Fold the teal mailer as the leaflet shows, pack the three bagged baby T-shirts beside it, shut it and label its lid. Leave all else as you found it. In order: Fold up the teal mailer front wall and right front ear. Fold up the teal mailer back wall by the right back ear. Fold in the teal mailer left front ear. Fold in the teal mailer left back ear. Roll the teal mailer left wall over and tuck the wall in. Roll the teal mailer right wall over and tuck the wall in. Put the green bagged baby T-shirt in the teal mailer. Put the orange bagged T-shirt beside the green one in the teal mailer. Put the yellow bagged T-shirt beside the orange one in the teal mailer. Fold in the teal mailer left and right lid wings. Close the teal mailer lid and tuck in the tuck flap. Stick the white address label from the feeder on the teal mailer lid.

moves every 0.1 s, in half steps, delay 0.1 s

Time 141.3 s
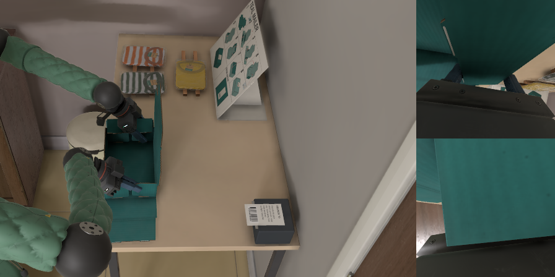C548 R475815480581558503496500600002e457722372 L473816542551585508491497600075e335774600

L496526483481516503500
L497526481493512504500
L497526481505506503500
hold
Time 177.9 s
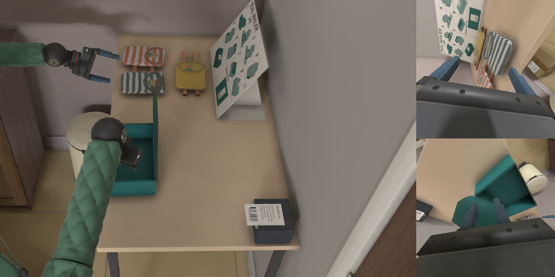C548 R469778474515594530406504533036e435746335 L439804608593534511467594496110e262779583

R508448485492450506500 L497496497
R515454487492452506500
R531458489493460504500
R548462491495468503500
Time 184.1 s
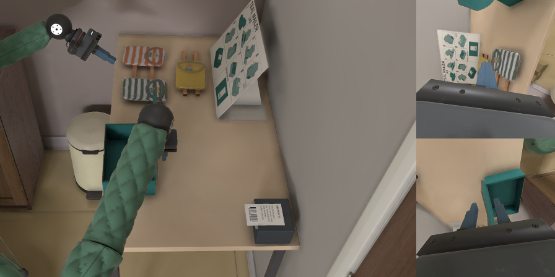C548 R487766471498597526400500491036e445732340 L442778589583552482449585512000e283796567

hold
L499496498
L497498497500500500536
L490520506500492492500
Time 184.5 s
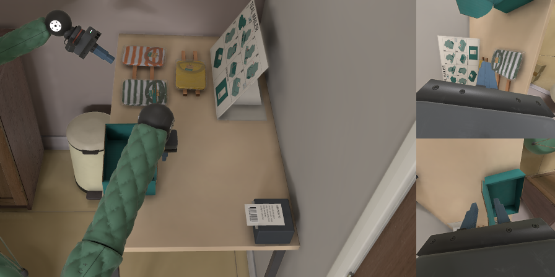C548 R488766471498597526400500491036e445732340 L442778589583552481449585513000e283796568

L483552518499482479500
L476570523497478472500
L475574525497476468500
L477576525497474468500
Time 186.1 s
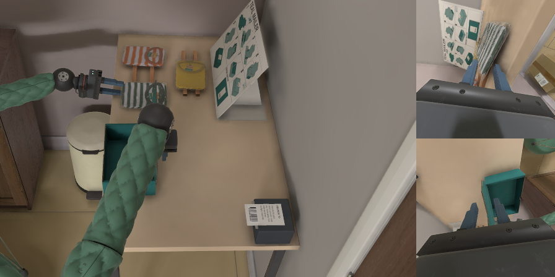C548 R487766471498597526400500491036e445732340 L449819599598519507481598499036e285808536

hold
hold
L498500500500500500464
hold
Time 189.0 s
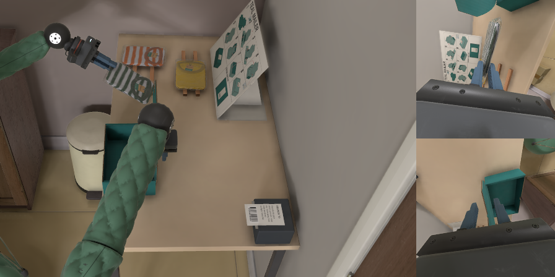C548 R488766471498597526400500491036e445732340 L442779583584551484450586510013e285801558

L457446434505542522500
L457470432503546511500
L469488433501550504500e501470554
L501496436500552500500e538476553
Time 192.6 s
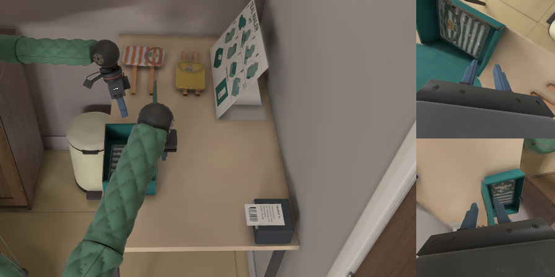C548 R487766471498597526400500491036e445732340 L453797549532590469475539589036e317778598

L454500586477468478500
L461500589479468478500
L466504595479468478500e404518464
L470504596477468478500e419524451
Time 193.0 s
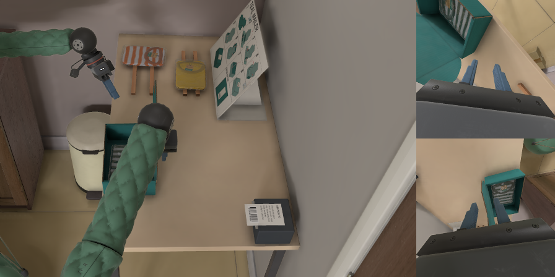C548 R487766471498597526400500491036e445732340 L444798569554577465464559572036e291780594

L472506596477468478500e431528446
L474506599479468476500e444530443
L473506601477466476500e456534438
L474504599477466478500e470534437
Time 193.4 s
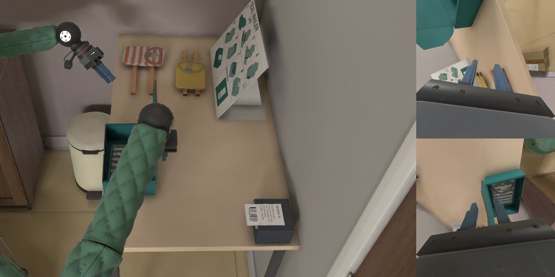C548 R487766471498597526400500491036e445732340 L439799588571562467461574554036e278784585

L471506602477466478500e481536436
L473504600477468476500
L473504600477466476500
L473504600477466476500
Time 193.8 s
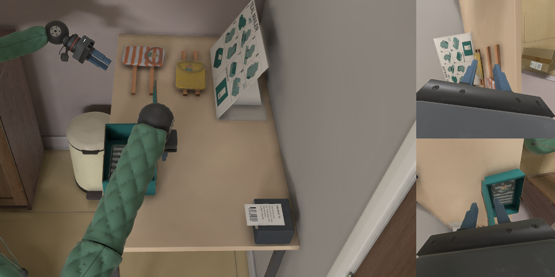C548 R488766471498597526400500491036e445732340 L432801614589540480465590526036e271793568

L475504603475466475500
L475504603475466477500
L475506601480470481500
L481510600490484489500
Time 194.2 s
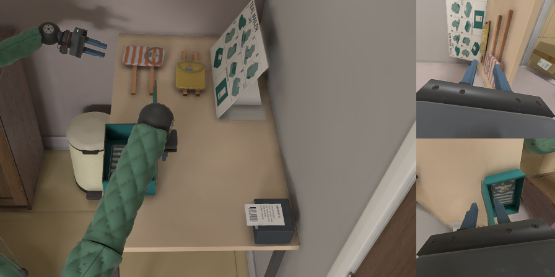C548 R488766471498597526400500491036e445732340 L426803638597522497478597502036e276799558

L498518590
L531538559
L551550527
L535530507
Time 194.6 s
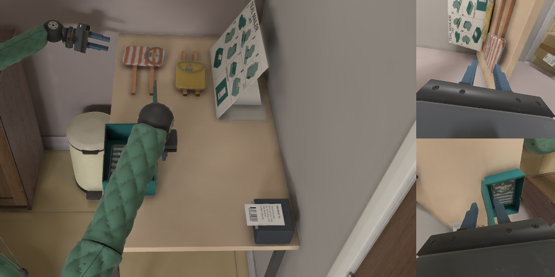C548 R487766471498597526400500491036e445732340 L430810651598521498479598500036e284799563

hold
hold
hold
hold
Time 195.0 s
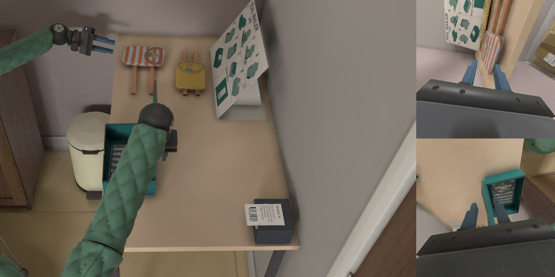C548 R487766471498597526400500491036e445732340 L432812652598521499479598501036e289800563

L500498498
hold
L500498498
hold
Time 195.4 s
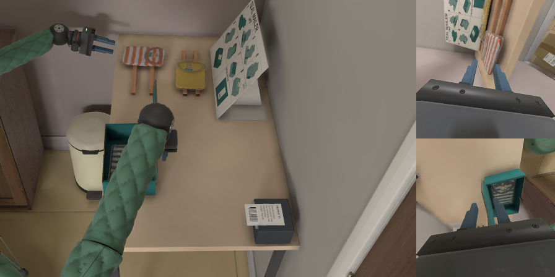C548 R488766471498597526400500491036e445732340 L433813652598521499479598500036e289800563

hold
L509508498
L520520501500498500500
L527524500
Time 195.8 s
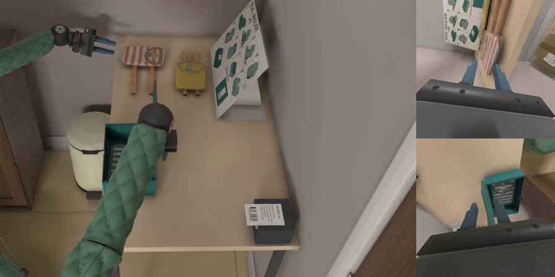C548 R487766471498597526400500491036e445732340 L435815652598521499479598500036e292800563

L527522500
L531514499
L535504498
L498498500
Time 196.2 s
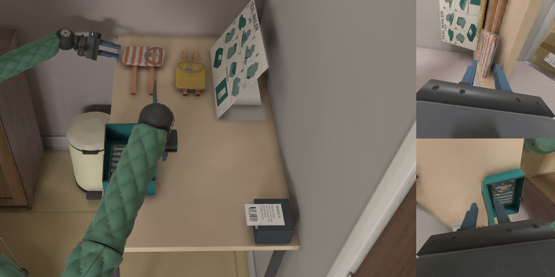C548 R488766471498597526400500491036e445732340 L438818652598521500479598500036e295801563

hold
hold
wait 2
L507498498
L515500499500500502500
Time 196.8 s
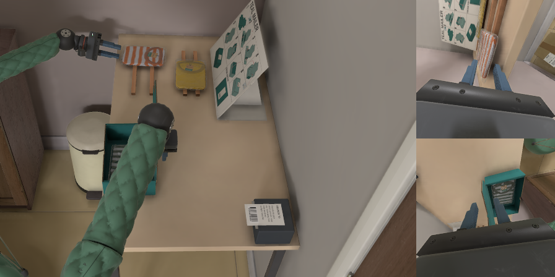C548 R488766471498597526400500491036e445732340 L438818652598521500479598500036e295801563

L521500499
L521500499
L521498497
L519498498
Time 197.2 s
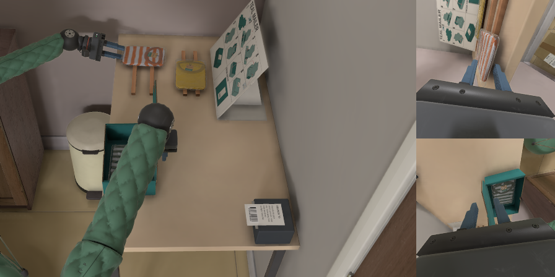C548 R488766471498597526400500491036e445732340 L442819653598522499478598500036e299801564

L517498498
L515498498
L511498499
L504498499502500500464
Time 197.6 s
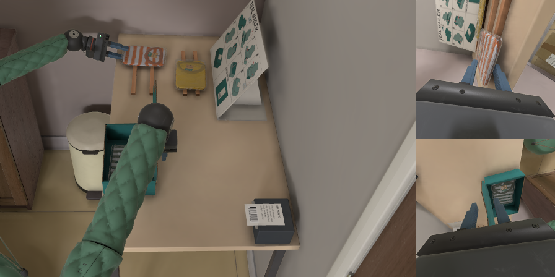C548 R487766471498597526400500491036e445732340 L446819653598522499478598500036e302801565

hold
L500498498
L500498498500500500500
hold
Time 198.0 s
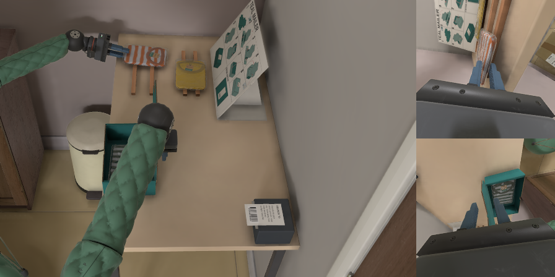C548 R488766471498597526400500491036e445732340 L447820653598522500478598501016e302801565

hold
L498492493
L495458478501500506500
L493422463500500508500
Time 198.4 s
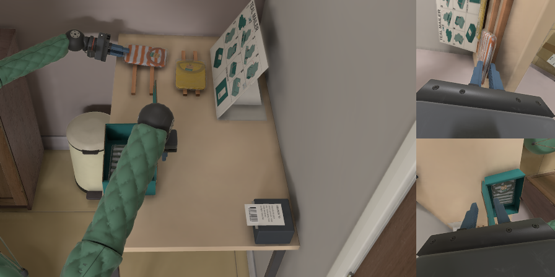C548 R488766471498597526400500491036e445732340 L447819652598521499479598500015e303801565

L488404448501502511500
L487404437501502511500
L488410431501500511500
L489412429500500510500
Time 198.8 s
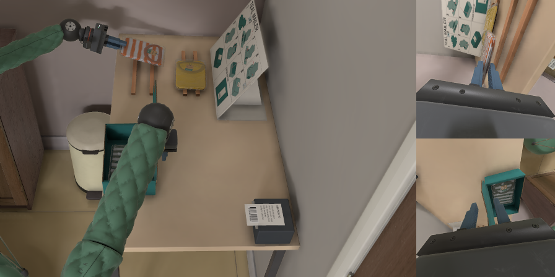C548 R487766471498597526400500491036e445732340 L445799640596529500471596500013e287796570

L488418425500502510500
L488422423499502512500
L488422423499504512500
L486424416501508513500e501492515
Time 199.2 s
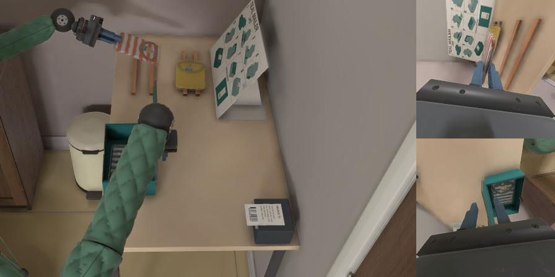C548 R488766471498597526400500491036e445732340 L443782625592538499462592500013e282794572

L484446405501522513500
L483470395501536515500
L483486395502544517500
L483494395504550517500
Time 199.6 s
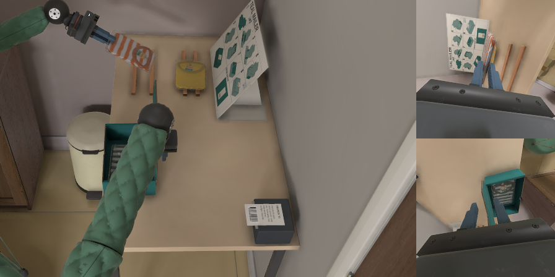C548 R487766471498597526400500491036e445732340 L439772604586548483453588509013e278787580

L482498399506552516500
L483498409505548512500
L489496444502530507500
L495496480501512502500
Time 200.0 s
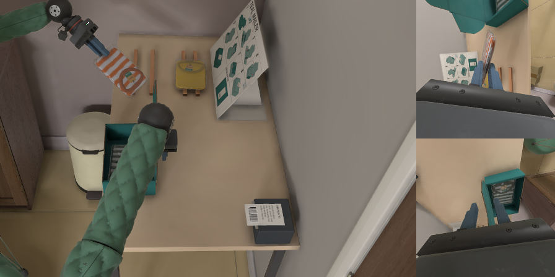C548 R488766471498597526400500491036e445732340 L436773584571558459451582529013e278779591

L497496495
hold
hold
hold
L492496457501518502500
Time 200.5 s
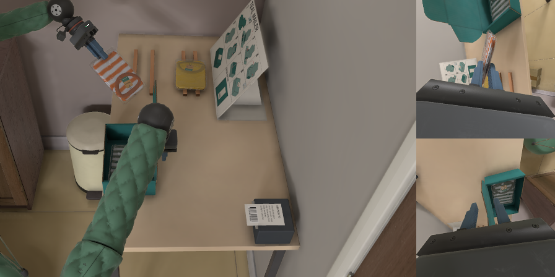C548 R487766471498597526400500491036e445732340 L436772583569558457451581531013e278779592

L488496417503536505500
L506496407501546502500e560486533
L532498413500550500500e595492534
L551496420502552500500e623492536
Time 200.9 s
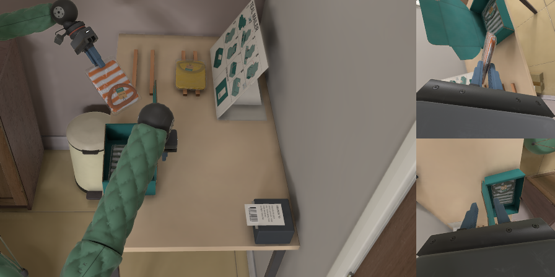C548 R487766471498597526400500491036e445732340 L437773567554560441459580544013e289776598

L555496427502552500500e634490531
L558498432504552501500e642492518
L556502440504548501500e642508492
L559516438504546501500e641518471
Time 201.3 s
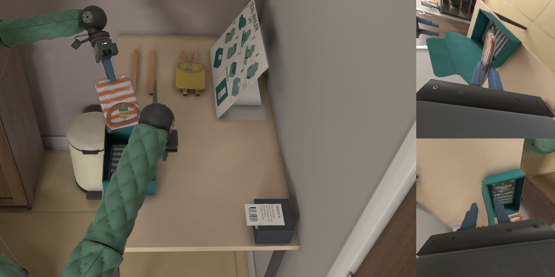C548 R488766471498597526400500491036e445732340 L450773552527562426479579558013e317775601

L558534432506542501500e633516463
L542548424508528500500
L519556416508510500500
L508560411506500500500
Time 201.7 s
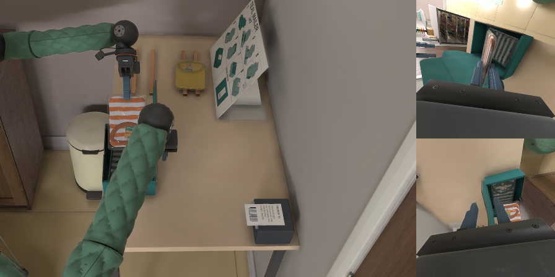C548 R488766471498597526400500491036e445731340 L460782537507565425494576565013e335779594

L505560413504498499500
L505558448488498499500
L505558495466500498500
L502548523462500495500
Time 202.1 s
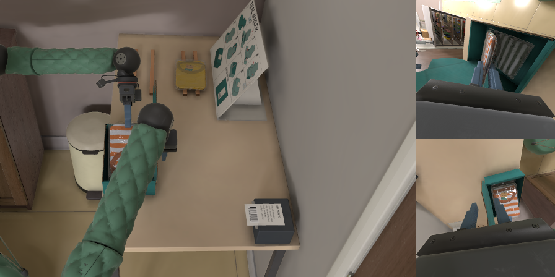C548 R487766471498597526400500491036e445731340 L462796523508561421494579561013e334787585

L498542524474498496510
L496530516496498499507
L496524507516500502518
L498522500536500503500
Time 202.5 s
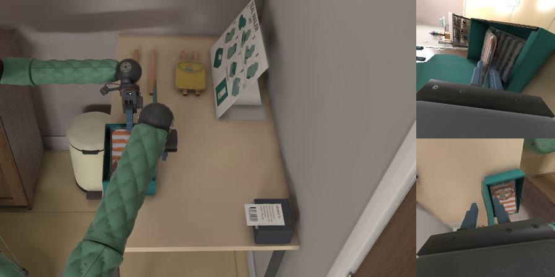C548 R487766471498597526400500491036e445731340 L462805528509549413495587549022e331789582

L500514498550500504500
L499512496556500506500e542470531
L499512494558500506521
L498518491554500505500
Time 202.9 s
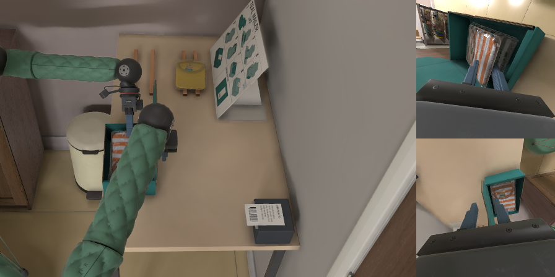C548 R488766471498597526400500491036e445732340 L462809527506577436493564576041e337783590

L499526494550500504500
L500528492548500506500
L500522492548500506512
L497478497532500504500
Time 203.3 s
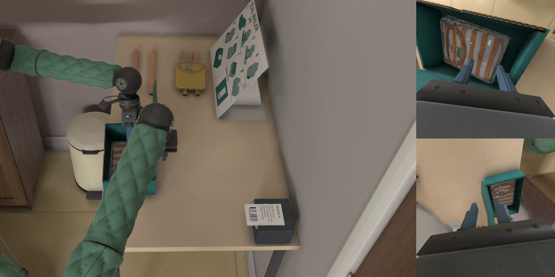C548 R488766471498597526400500491036e445732340 L462814526503594465491535593052e344780591

L495424505512500501500
L485410527507504496500
L475426551510510492472
L467456568516520485500
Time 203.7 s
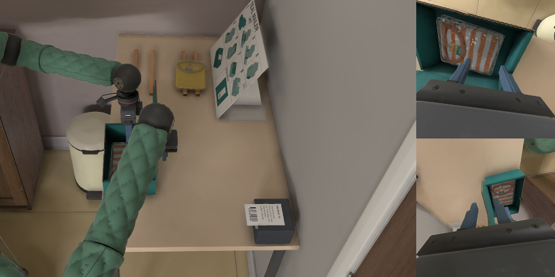C548 R488766471498597526400500491036e445732340 L461803528503598481492519598064e349775595

L463478573524528477500
L464492571529532474500
L466496572529534474500
L472496573529534474500
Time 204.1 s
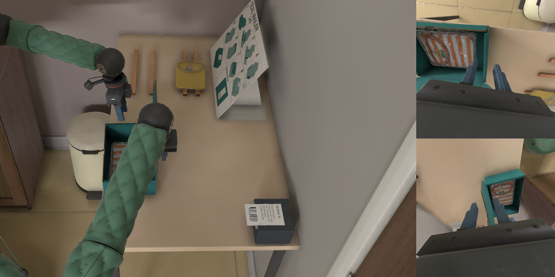C548 R487766471498597526400500491036e445732340 L453798546518598498516499599036e333760613

L479494575529532474500
L495494577529532474500
L511494579529532474500
L523496574529532474500
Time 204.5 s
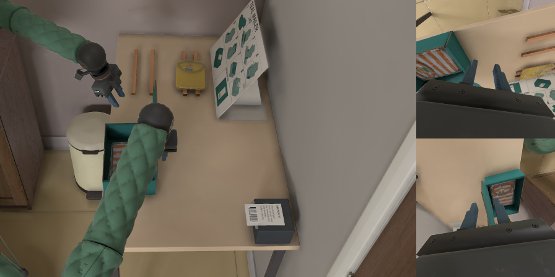C548 R487766471498597526400500491036e445732340 L450797561536593510535476591036e323749622

L531496574531532473500
L534496572529532472500
L536494571529532472500
L536494573530532472500
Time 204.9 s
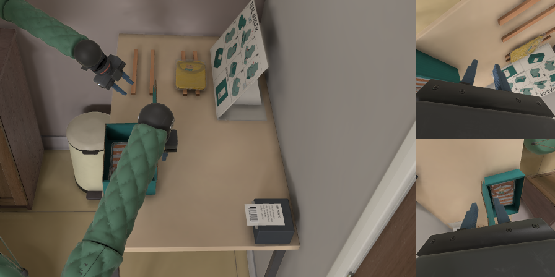C548 R488766471498597526400500491036e445732340 L457797577556581518548450573036e316738628

L534494572529534474500
L536494573530532472500
L536494571530532472500
L536494571530532472500
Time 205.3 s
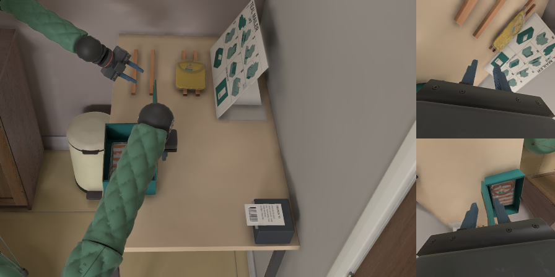C548 R487766471498597526400500491036e445732340 L465797594576563518550427546036e310730632

L536494573530532472540
L534496570529532474540
L536494573529532474540
L540498574522524479540
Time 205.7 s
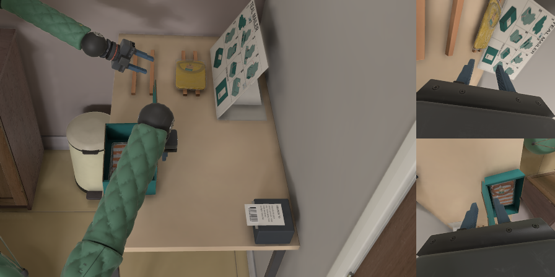C548 R488766471498597526400500491036e445732340 L475796612591541507540409512070e307732631

L545506575514514487534
L562524558508506494500
L570542532
L553536511
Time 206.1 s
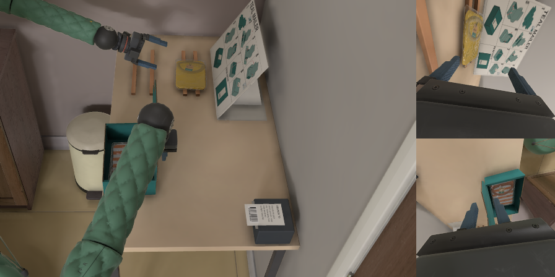C548 R487766471498597526400500491036e445732339 L484799625594533501533406500110e313738628

hold
hold
hold
L497496497
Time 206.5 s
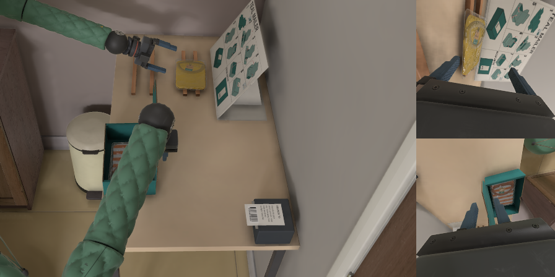C548 R488766471498597526400500491036e445732339 L491804627594533502533406500110e319743626

hold
L504502499
L513512499
L519520498500498500500
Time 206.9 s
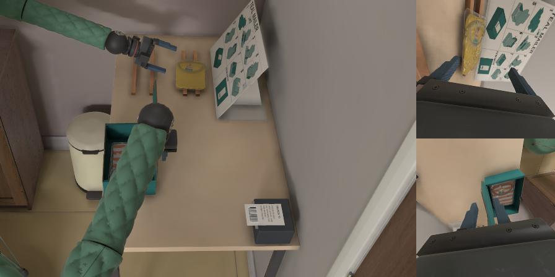C548 R488766471498597526400500491036e445732339 L492805627594533502533406500110e321744625

L521522497500496498500
L523520499500496498500
L527516498
L531506501
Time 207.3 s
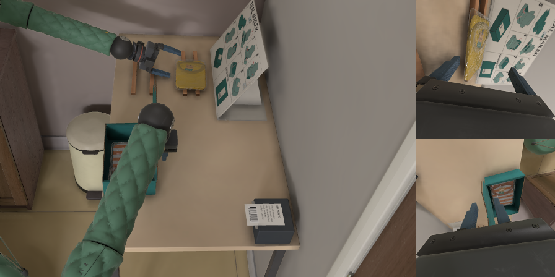C548 R488766471498597526400500491036e445732339 L498810627595532504532405501110e326750621

L533500498
L527498498
L517500498
L504500499500500500460
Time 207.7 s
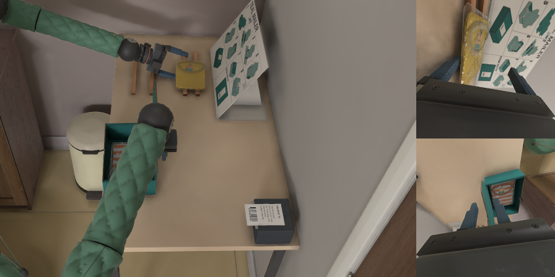C548 R487766471498597526400500491036e445732340 L504811627594533504533405501110e332749620

L500500498500500500460
L500500498500500498460
L500498498500500498460
L497494497500500500460
